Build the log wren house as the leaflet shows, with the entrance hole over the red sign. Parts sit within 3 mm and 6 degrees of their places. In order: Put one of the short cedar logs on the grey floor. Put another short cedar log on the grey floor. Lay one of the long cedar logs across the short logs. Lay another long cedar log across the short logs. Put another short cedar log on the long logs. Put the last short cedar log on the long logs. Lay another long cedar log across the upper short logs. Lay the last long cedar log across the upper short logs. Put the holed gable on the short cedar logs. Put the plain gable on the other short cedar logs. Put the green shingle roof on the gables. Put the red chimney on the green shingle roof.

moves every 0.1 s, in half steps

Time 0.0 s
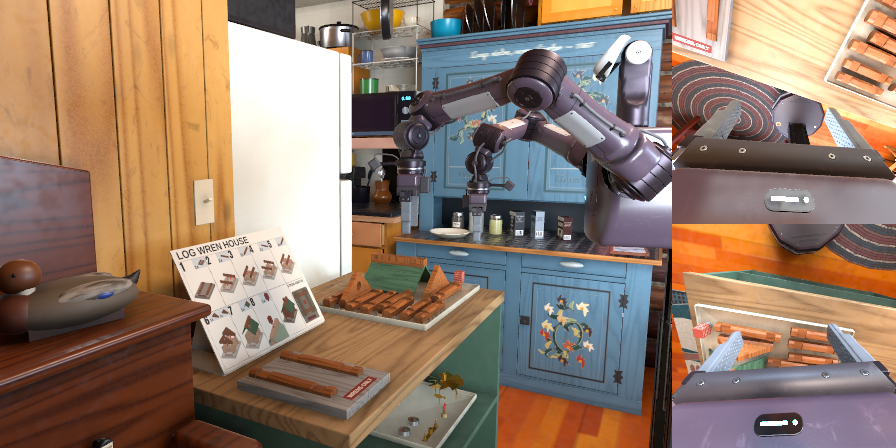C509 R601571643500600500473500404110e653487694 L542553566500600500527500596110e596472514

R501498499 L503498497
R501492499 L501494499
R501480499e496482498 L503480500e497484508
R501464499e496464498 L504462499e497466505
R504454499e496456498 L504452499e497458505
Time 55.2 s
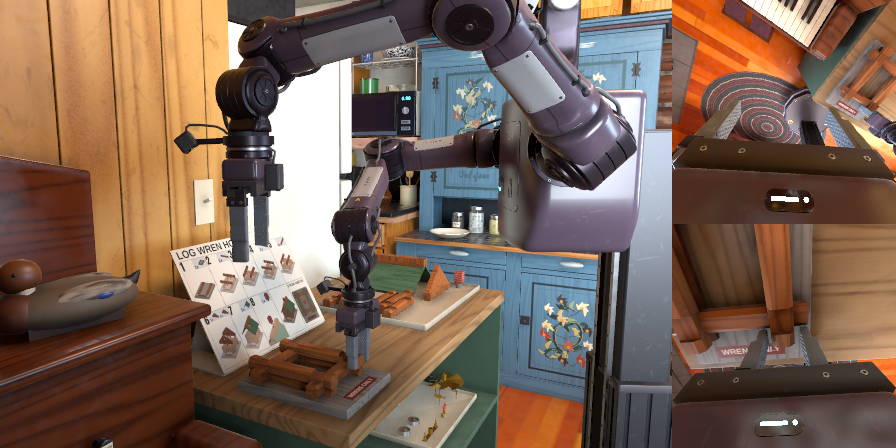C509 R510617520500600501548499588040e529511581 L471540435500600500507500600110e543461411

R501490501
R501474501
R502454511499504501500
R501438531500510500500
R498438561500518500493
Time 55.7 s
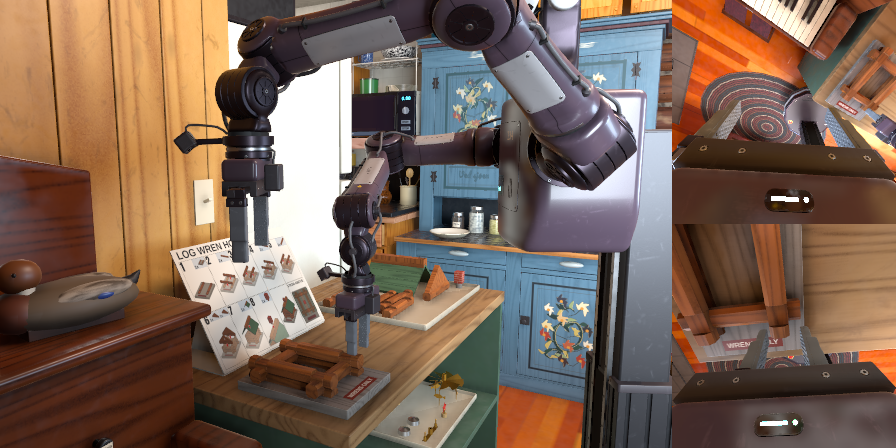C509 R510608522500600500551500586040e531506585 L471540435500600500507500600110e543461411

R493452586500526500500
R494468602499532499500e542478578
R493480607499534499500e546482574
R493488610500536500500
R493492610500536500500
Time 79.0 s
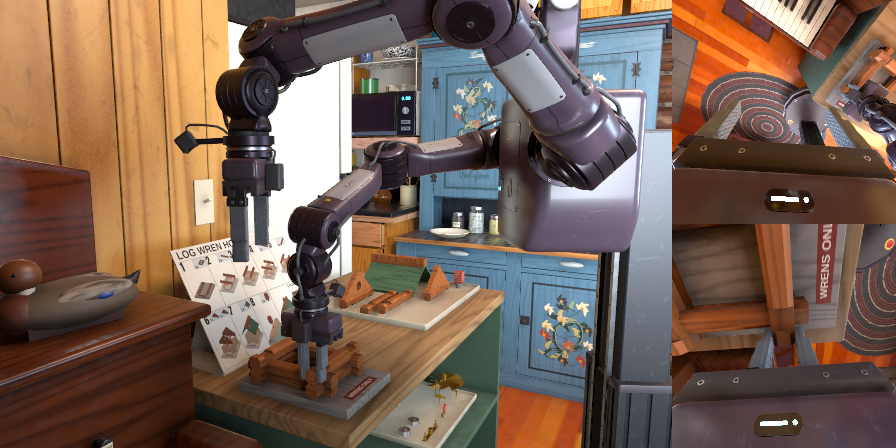C509 R489613493501600500587499452026e527513548 L471540435500600500507500600110e543460411

R503498500
hold
hold
R504498502500500500514
hold
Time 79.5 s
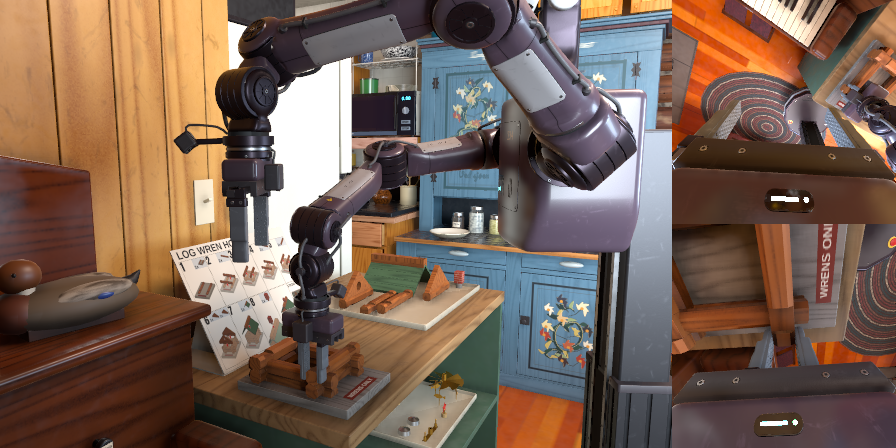C509 R489613492500600500587500452026e527513548 L471540435500600500507500600110e543460411

hold
hold
hold
hold
R503496503
R503482503
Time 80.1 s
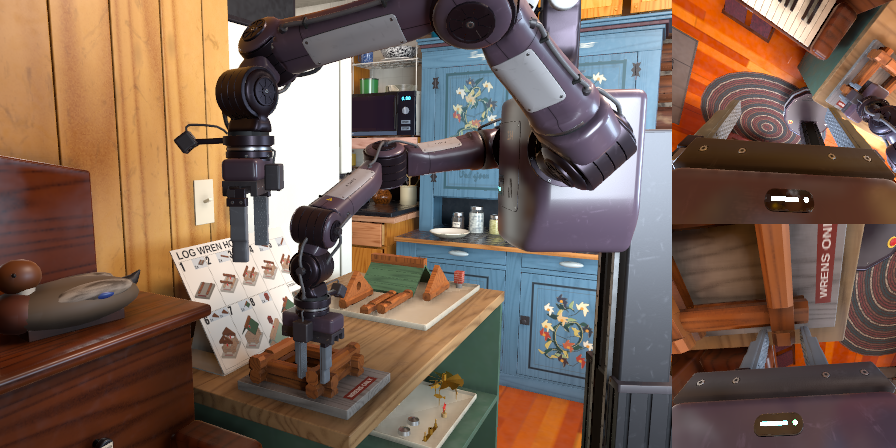C509 R489613492500600500587500451040e527513548 L471540435500600500507500600110e543460411

R502466506
R507448520e495468528
R513440542e493456549
R518448572 Le493502507
R522464595
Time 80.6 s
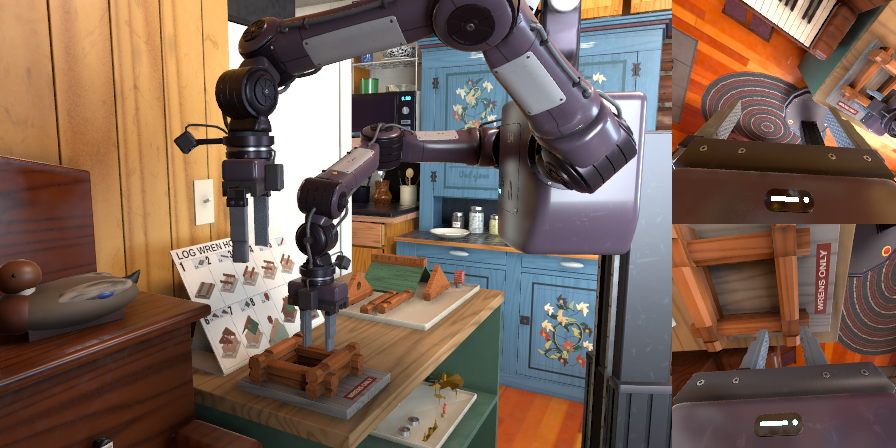C509 R491600504500600500587500451040e526504560 L471540435500600500507500600110e543461412

R523480602
R526492605
R523496605
R525502604
R526504605
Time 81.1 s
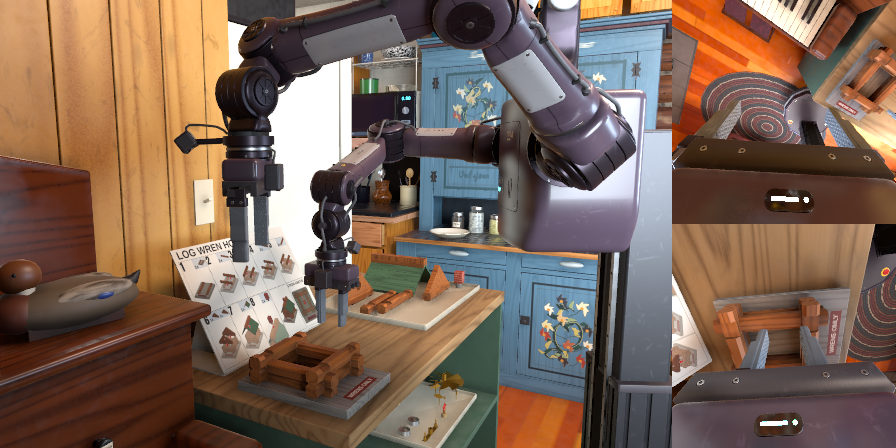C509 R497599532500600500587500452040e532500588 L471540435500600500507500600110e543461411

R526502605
R525502606
R525504606e549492571
R525504606e554492567
R525504604e556496560
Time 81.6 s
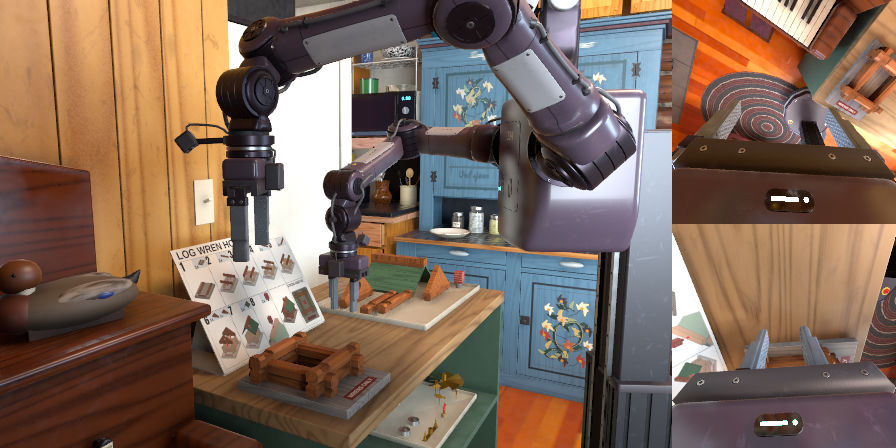C509 R503600561500600500587500451040e546499610 L471540435500600500507500600110e543461411

R525504604e560498559
R525502604e561500550
R523502605e564500548
R525504604e564504542
R523502605e560502535
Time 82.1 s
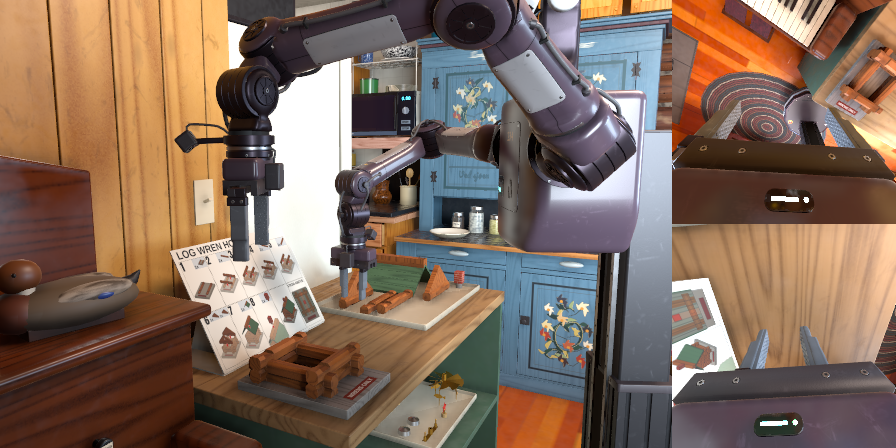C509 R510601590500600500587500452040e564499625 L471540435500600500507500600110e543461412

R525504604e554504527
R523504602
R525510601
R525516601
R522522598
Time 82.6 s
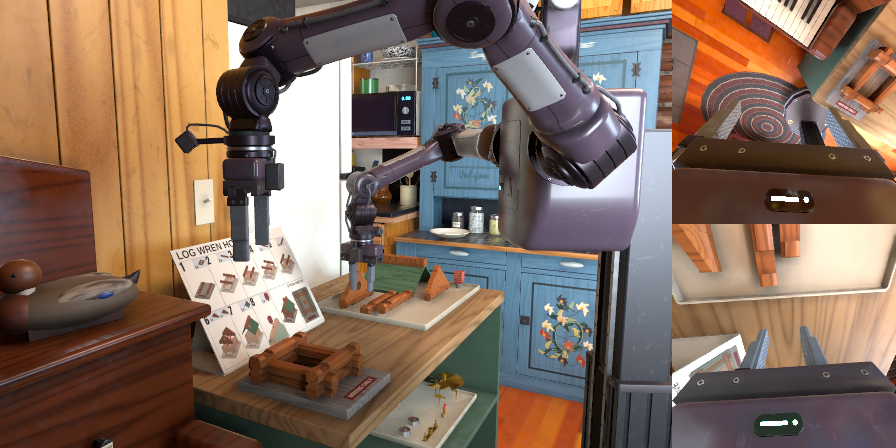C509 R516604618500600500587499452040e580501631 L471540435500600500507500600110e543460411

R520536583
R517544565
R510542539
R503534516
R501518501
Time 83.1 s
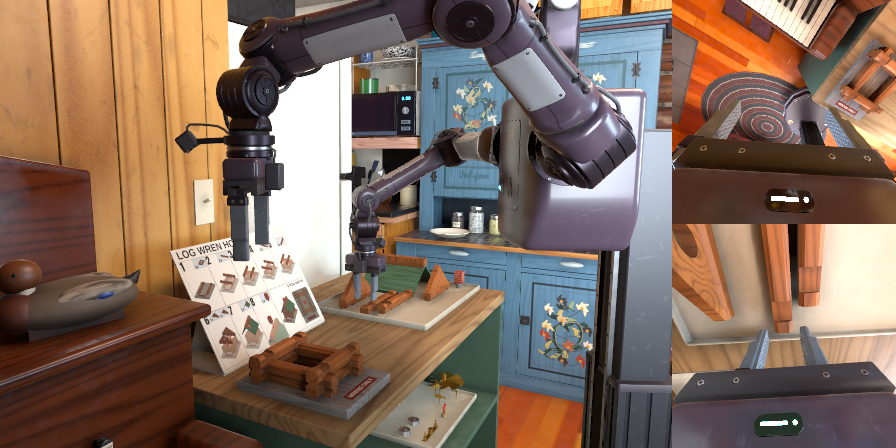C509 R519615631501600500587499452040e581504632 L471540436500600500507500600110e543460411

hold
hold
hold
hold
R501498499
R500498497
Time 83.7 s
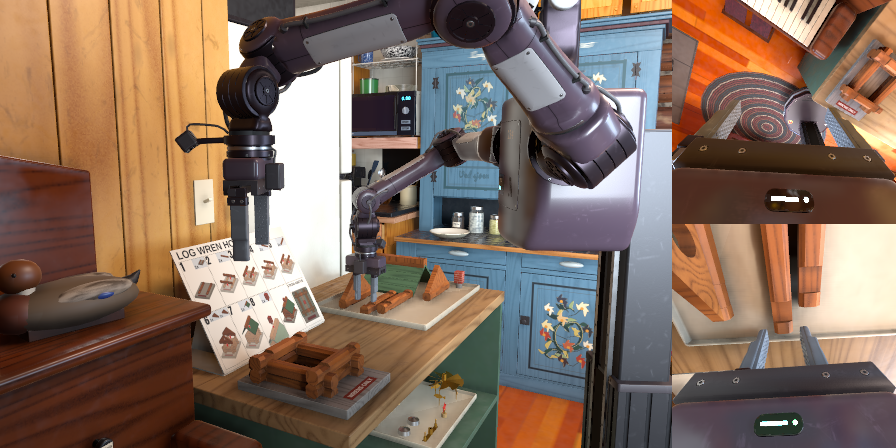C509 R519615631500600500587500451040e581504632 L471540436500600500507500600110e543460411

R500498494
hold
hold
hold
R503508500
R503520500
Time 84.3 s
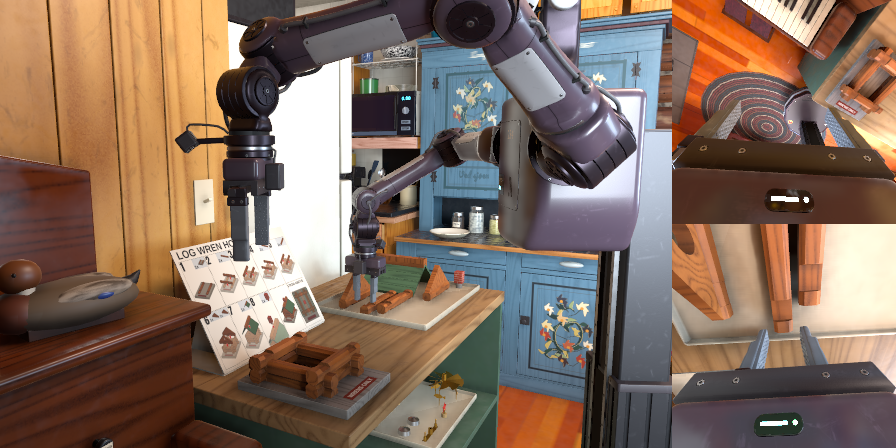C509 R518616630500600500587500451040e580505631 L471540435500600500507500600110e543460411

R501530499e483518493
R500532497e486520493
R503528497501502501500e488516495
R501516499
R501506499
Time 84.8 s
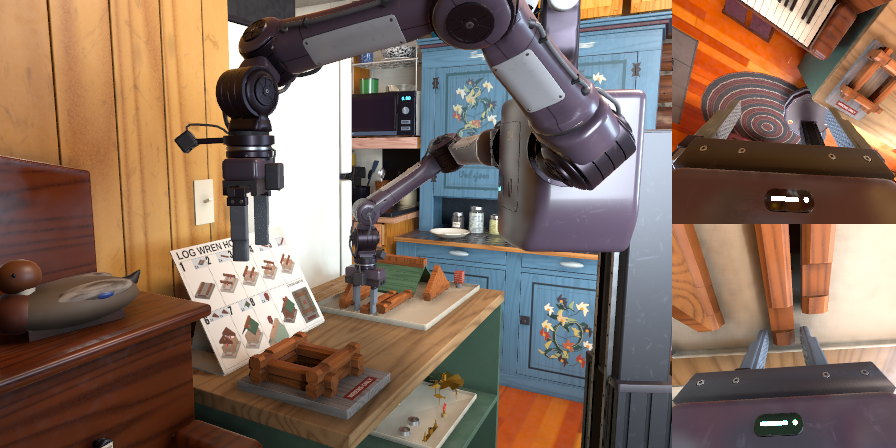C509 R518624631500600500587500451040e578508631 L471540436500600500507500600110e543461412

hold
hold
R501498499500500500460
hold
hold
hold
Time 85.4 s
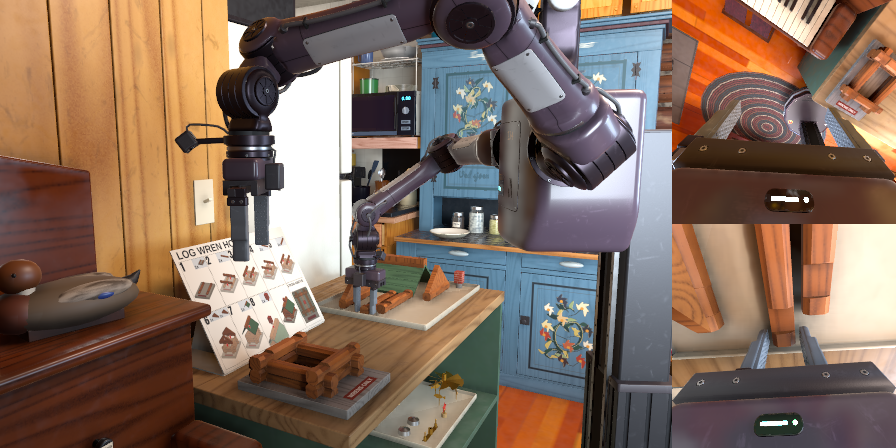C509 R518624631500600500587500451031e578509630 L471540436500600500507500600110e543461412

hold
hold
R503494497
R503480497
R500462494500498500500
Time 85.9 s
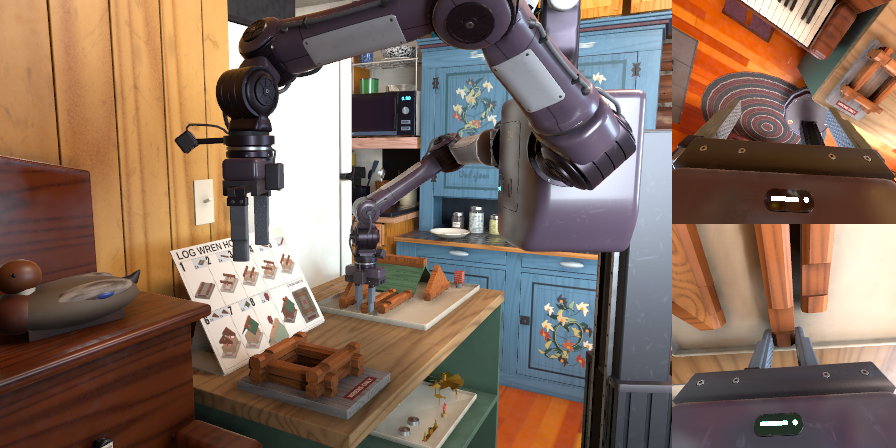C509 R518622630500600500587500451026e579508631 L471540436500600500507500600110e543461412

R499444474500492500500
R496434450500484500500
R492440424500474500500
R487452404501468499500
R485466393501466499500
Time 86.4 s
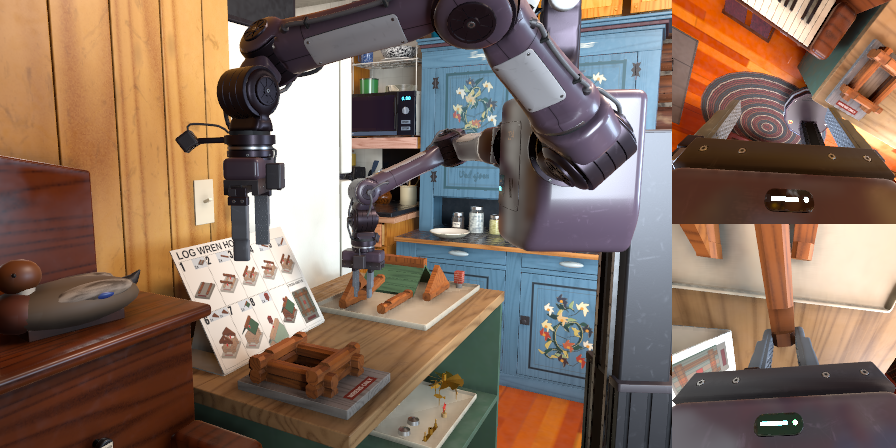C509 R515607612499600500596501471026e580505631 L471540435500600500507500600110e543461412

R484476389500464500500e446490484
R484482389500464500500e439488476
R486484390500464500500e432492469
R487484392500464500500e433496466
R486484390500464500500e427494460
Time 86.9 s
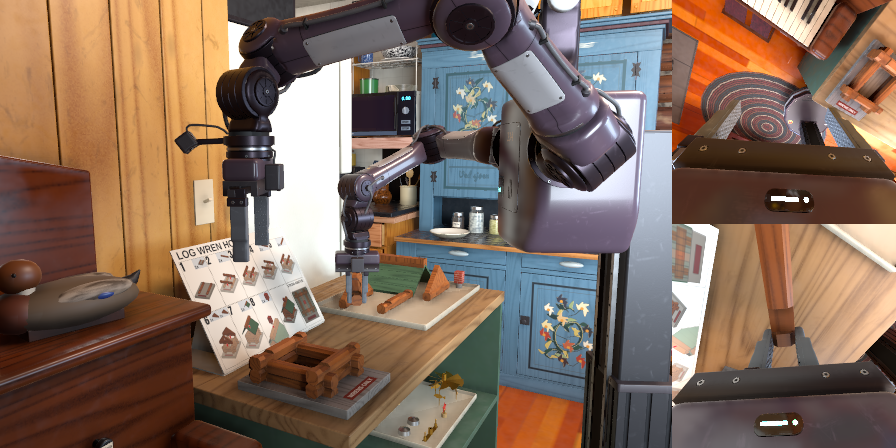C509 R511603582499600501600501505026e565502625 L471540435500600500507500600110e543461412

R486484390500464500500e425492451
R486486387499464499500e424494444
R486486390500464500500e427494439
R484484391500464500500e430494433
R487486392500464500500e434496425
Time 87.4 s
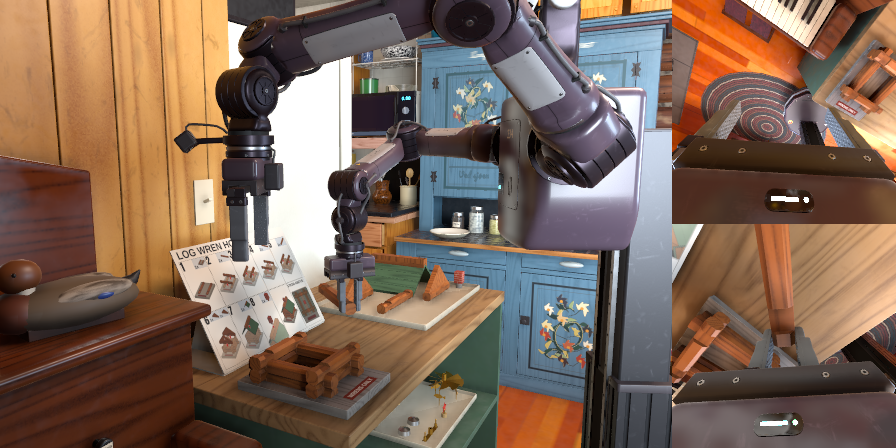C509 R506599552500600500592500539026e546500610 L471540435500600500507500600110e543460411

R487486392500464500500e438496418
R484482391499464501500e444494413
R486484390499464501500e450494411
R487488392500464500500
R487490392500464500500
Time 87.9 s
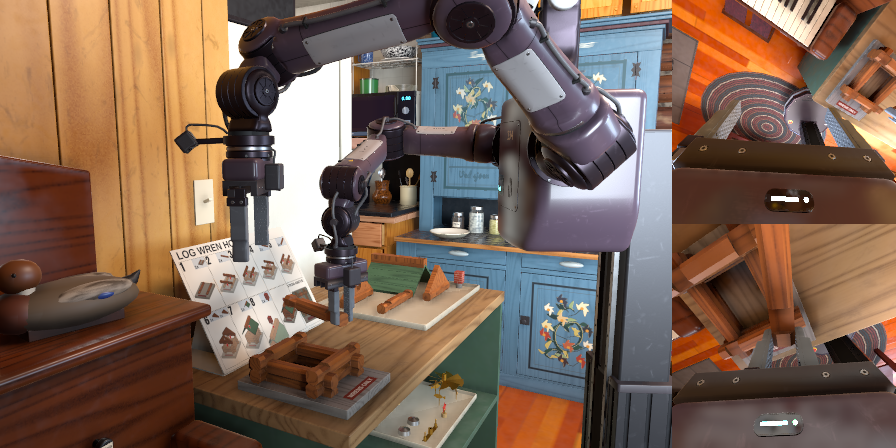C509 R501596521501600500573499568026e531499586 L471540435500600500507500600110e543460411

R485496393499464501500
R487504394500464503500
R487518404500468503500
R491532423500474500500
R494538454500484500500
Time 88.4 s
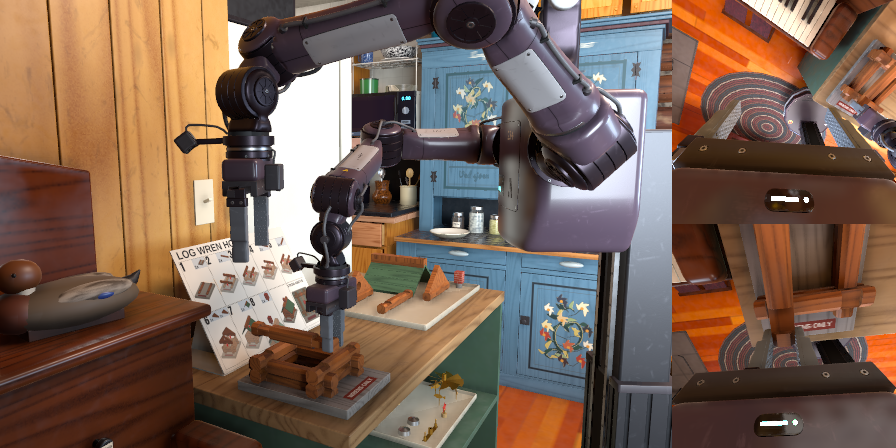C509 R498601496501600501550499586026e526502559 L471540435500600500507500600110e543460411

R497534481499492501500
R500520497
R503506503
hold
hold
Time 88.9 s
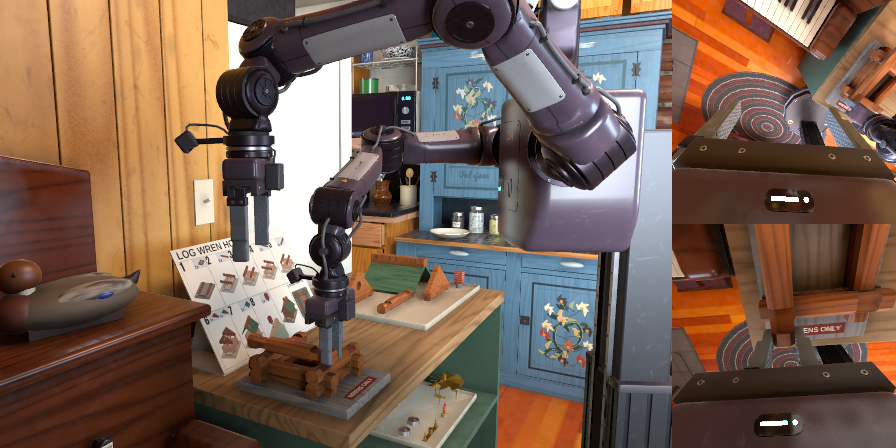C509 R497605494500600500549500587026e526505556 L471540435500600500507500600110e543460411

hold
hold
R502498506
hold
R504498504
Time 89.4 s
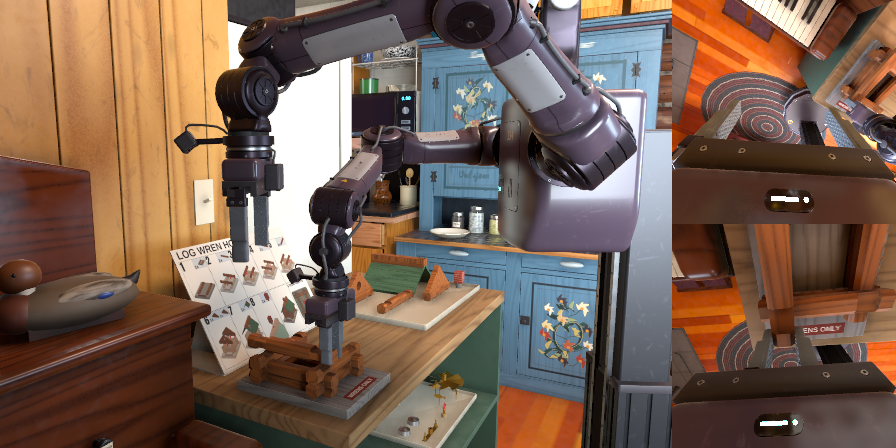C509 R497605495500600500549500587026e526505556 L471540435500600500507500600110e543460411

hold
hold
hold
R503510500495500510500e498498507
R504520499492500518500e499504520
R503518500492500518500
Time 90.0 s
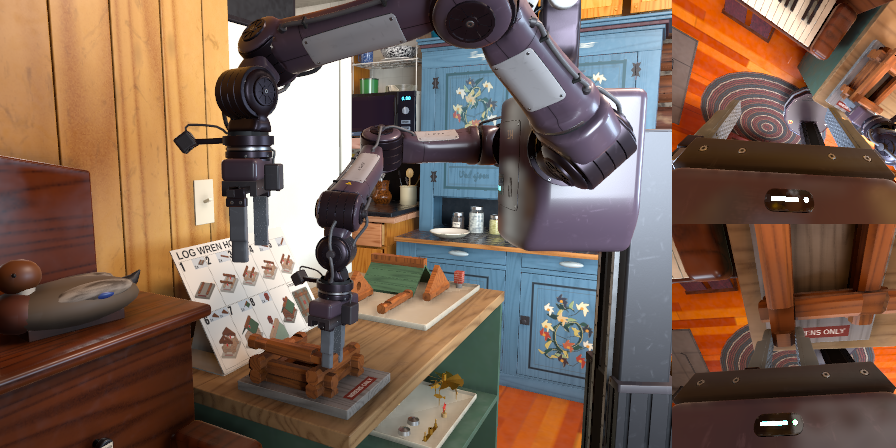C509 R497607494494600497549506587026e526505559 L471540435500600500507500600110e543460411

R503510503492500512500
R501504507495500507500
R501502510
R501502507503500497500
R501504501503500495500
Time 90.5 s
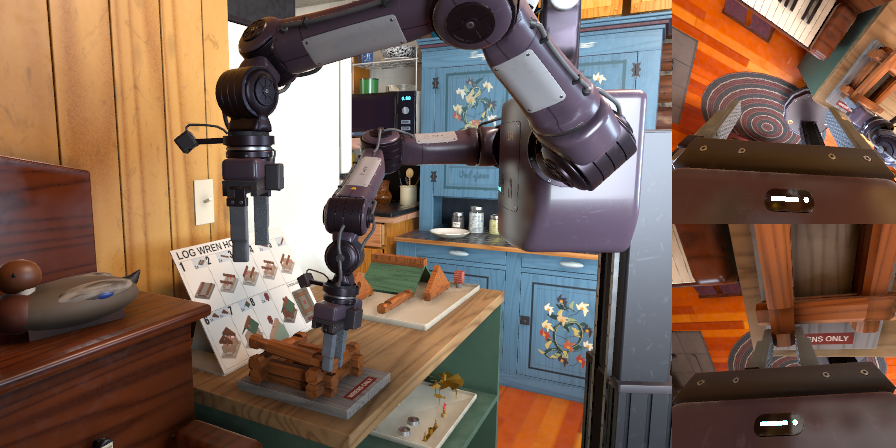C509 R497609495489599494548510587026e526506562 L471540435500600500507500600110e543461411

R504504496502500496500
R506500495502500496500
R504498496
R503498500499500499500
R502498506
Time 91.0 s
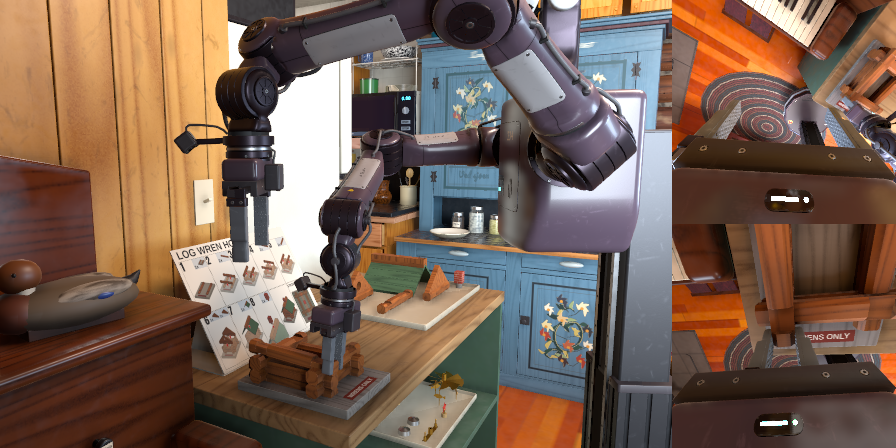C509 R497610494492600496549508587026e526507560 L471540435500600500507500600110e543461411

R501498510
R501498510502500496500
R501498507505500493500
R501500501508500491500
R501502499509500492500
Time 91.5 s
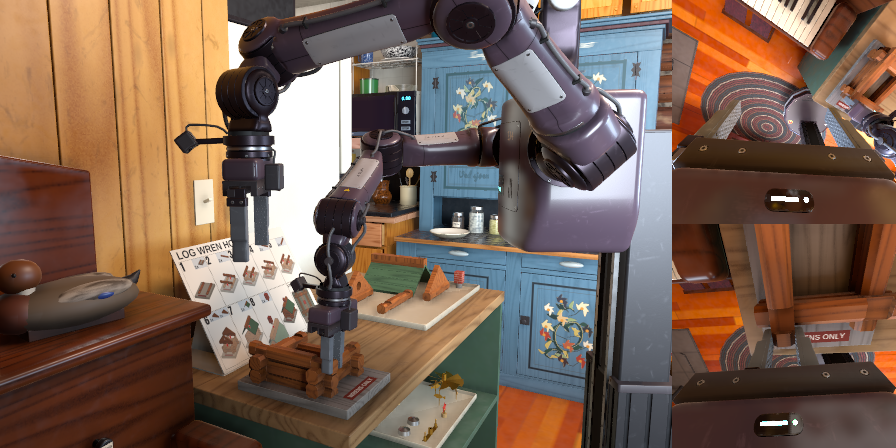C509 R497610496498600498549503587026e526507557 L471540435500600500507500600110e543461411

R503500497504500496500
hold
hold
hold
R503500503500500500514
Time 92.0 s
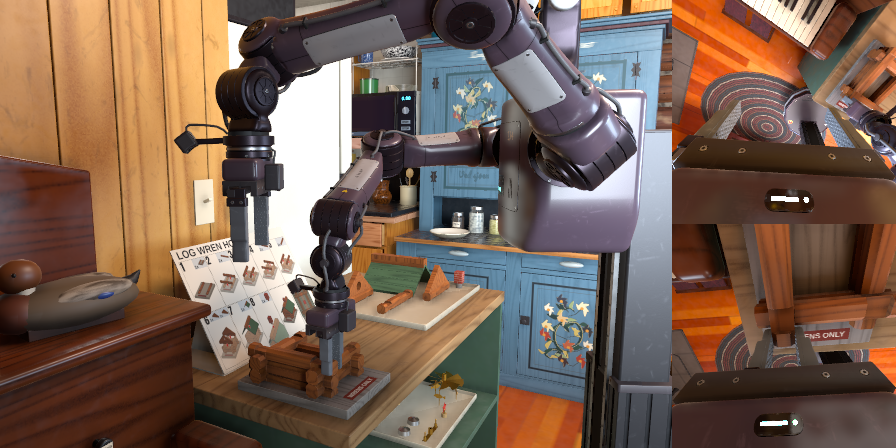C509 R497610495500600500549500587026e526507555 L471540435500600500507500600110e543461411

hold
hold
hold
hold
hold
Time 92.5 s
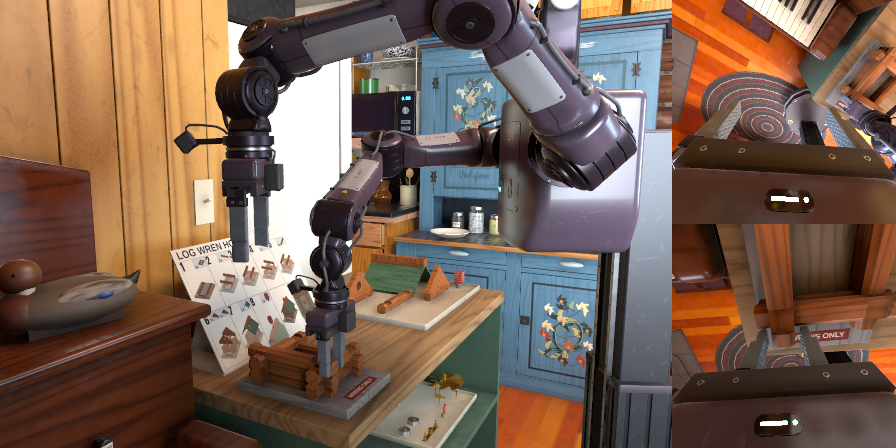C509 R497610495500600500549500587040e526507555 L471540435500600500507500600110e543461411

R503488503
R503474503
R505456512500504500500
R512440529500508500500
R518442556500514500500
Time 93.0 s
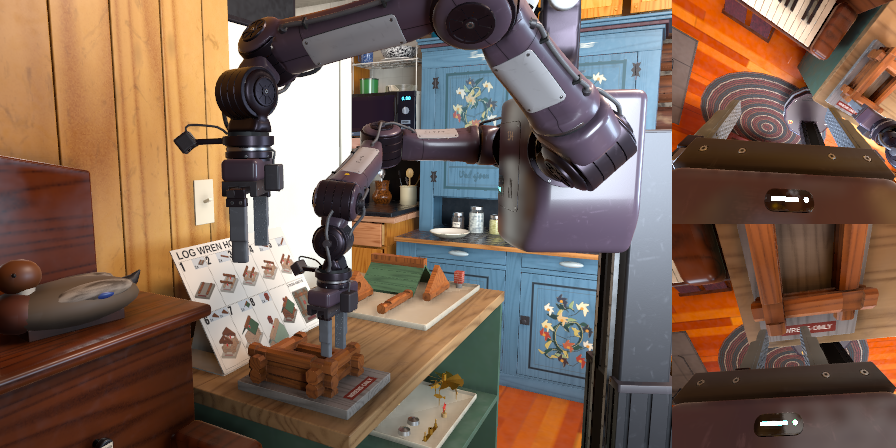C509 R498600499499600500552500585040e526502560 L471540435500600500507500600110e543461411

R525458582500522500500
R529476600499528499500
R532488605499530499500e524490599
R532496603500530500500e530492594
R532502603501530499500e536498589
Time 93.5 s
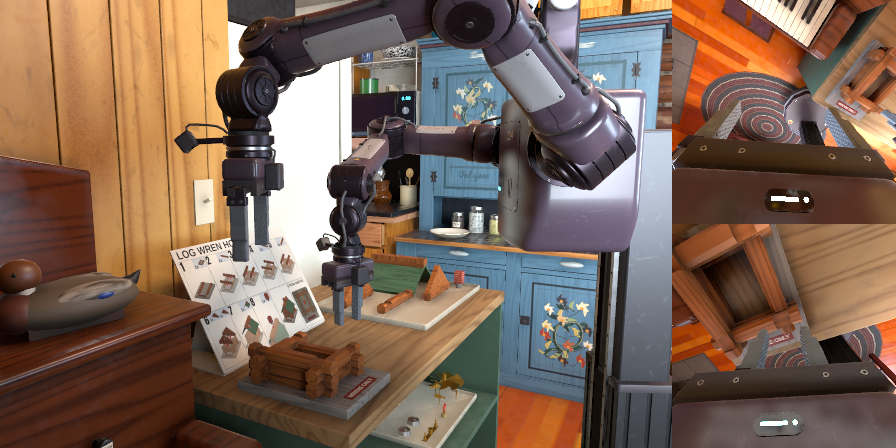C509 R506595526499600500573501568040e531498587 L471540435500600500507500600110e543460411

R533504604501528499500
R532504603500528500500
R532504603500530500500
R533506604501530499500
R532506605501530499500e567502569
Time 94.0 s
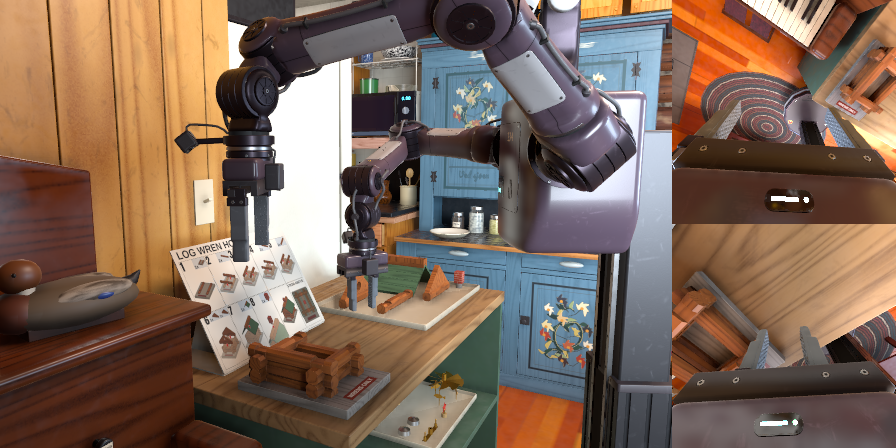C509 R514597554500600500589500545040e547500611 L471540435500600500507500600110e543461412

R529504602500528500500e573502564
R531504601500528500500e577502560
R532506603500530500500 Le493500507
R532506603500530500500
R533506601500528500500e581508535
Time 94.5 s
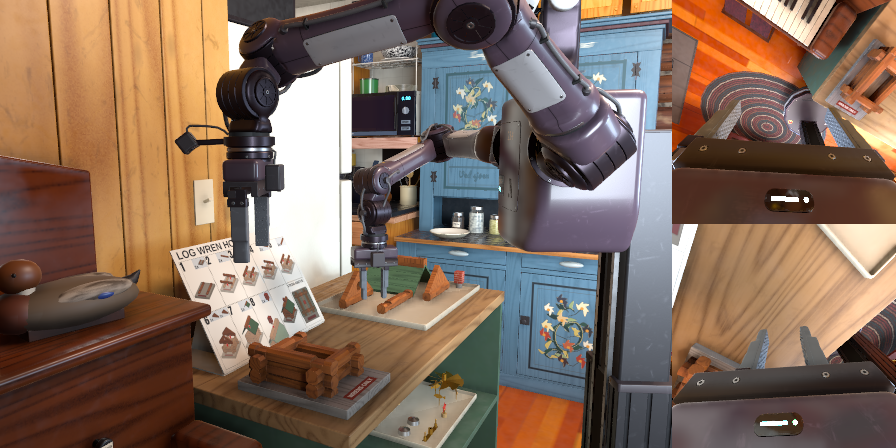C509 R522599583500600499598500518040e571502628 L471540435500600500507500600110e543461411

R531502601500530500500
R531504601501530499500
R532504603501530499500
R531504601501530501500
R531504601501528501500
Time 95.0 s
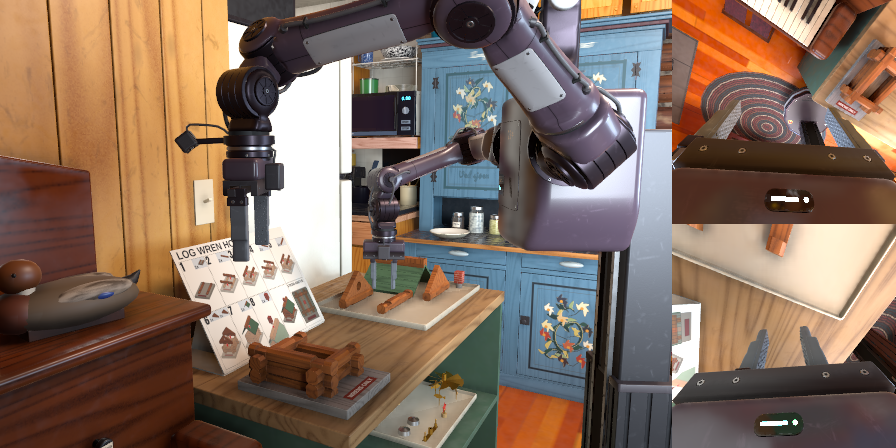C509 R531600611500600500599500490040e594504634 L471540435500600500507500600110e543460412

R531504601501528499500
R531506601500530500500
R529508600501530501500
R531512598501530499500
R531518598500528500500
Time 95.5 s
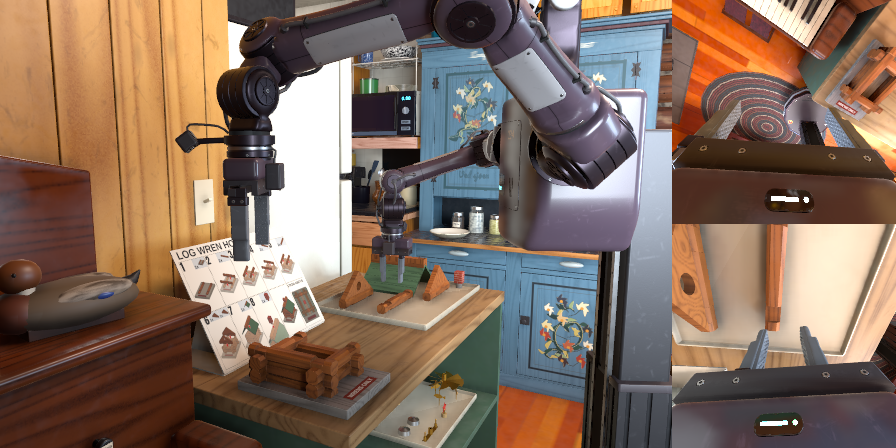C509 R539603639500600499593500462040e606506634 L471540436500600500507500600110e543460412

R527530588501526501500
R524542572503522500500
R517544552501516499500
R508540527
R504526507501502501500
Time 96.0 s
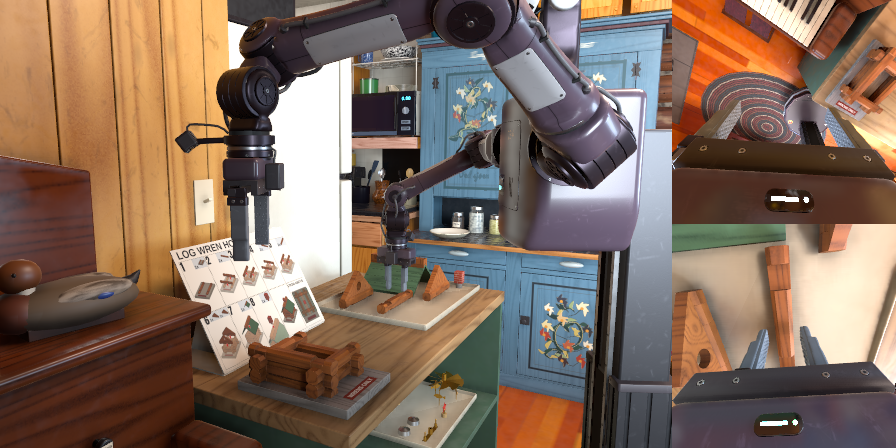C509 R543615655501600500586499449040e604506634 L471540436500600500507500600110e543460412

R503510497
hold
hold
hold
R501498499
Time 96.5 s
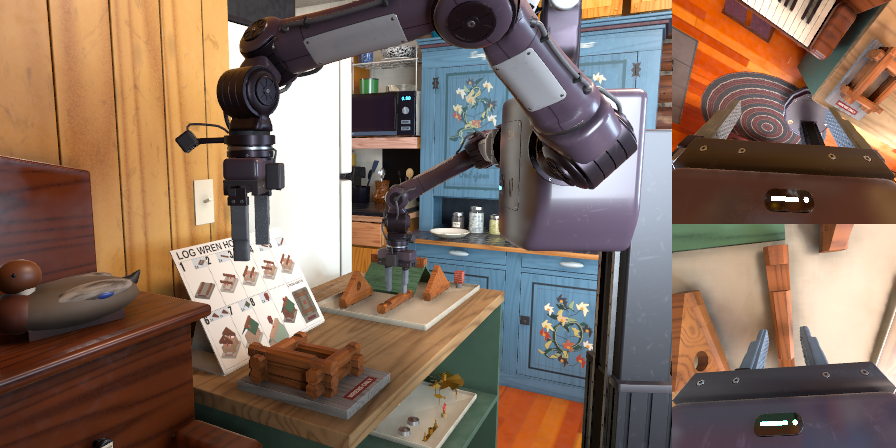C509 R543615654500600500586500449040e604506634 L471540435500600500507500600110e543460412

hold
R499498496
R500496494
hold
hold
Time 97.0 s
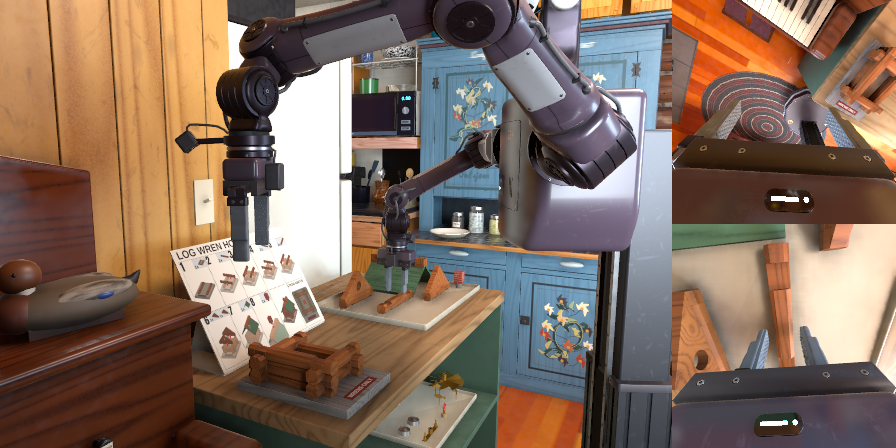C509 R543615654500600500586500449040e603506634 L471540435500600500507500600110e543460412

R501498499
R501500499
R501508499
R501520499
R501530499
R501534499
